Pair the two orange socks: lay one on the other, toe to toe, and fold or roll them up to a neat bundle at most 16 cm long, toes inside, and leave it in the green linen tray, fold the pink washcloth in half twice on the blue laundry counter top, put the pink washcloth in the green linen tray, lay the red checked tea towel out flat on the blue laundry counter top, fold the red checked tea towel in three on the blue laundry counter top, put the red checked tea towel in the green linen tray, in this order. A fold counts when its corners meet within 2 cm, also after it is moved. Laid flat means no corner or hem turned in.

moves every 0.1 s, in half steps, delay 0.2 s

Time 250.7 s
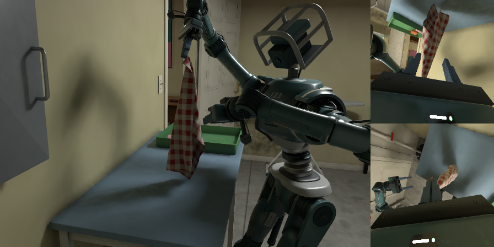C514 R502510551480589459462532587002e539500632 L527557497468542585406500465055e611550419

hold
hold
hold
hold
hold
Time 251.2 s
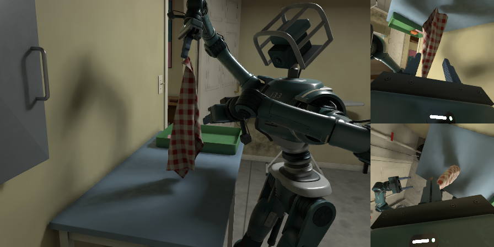C514 R502510551480589459462532587002e539500632 L527557497468542585406500465055e611550419

hold
hold
hold
hold
hold
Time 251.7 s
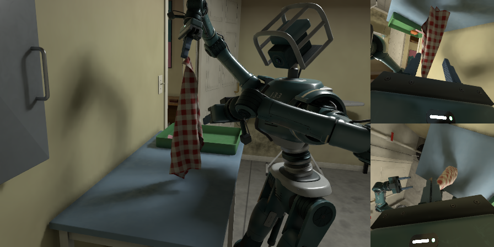C514 R502510551480589459462532587002e539500632 L527557497469542585406500465055e611550419

hold
hold
hold
hold
hold
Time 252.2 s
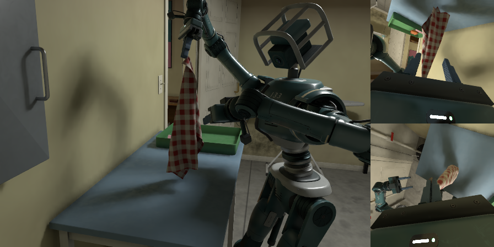C514 R502510551480589459462532587002e539500632 L527557497469542585406500465055e611550419

hold
hold
hold
hold
hold
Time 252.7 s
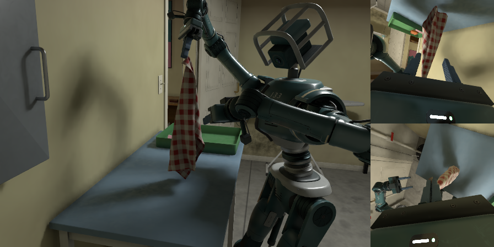C514 R502510551480589459462532587002e539500632 L527557497468542585406500465055e611550419

hold
hold
hold
hold
hold
